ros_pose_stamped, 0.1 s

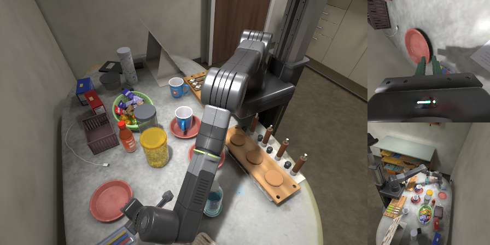R 718 316 69, 33 -58 -75, -37 65 -67, 16. Base. Camera 627 619 748, -24 -64 -73, -91 40 -5
pose: {position: {x: 0.7182, y: 0.3157, z: 0.0689}, orientation: {x: -0.239, y: 0.903, z: -0.344, w: 0.091}}
gripper: {position: 0.0158}
base: {forward: 0.0000, left: 0.0000, turn_left: 0.000}

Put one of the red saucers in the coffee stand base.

pose: {position: {x: 0.7251, y: 0.3108, z: 0.0577}, orientation: {x: -0.248, y: 0.900, z: -0.346, w: 0.093}}
base: {forward: -0.0001, left: 0.0001, turn_left: 0.000}
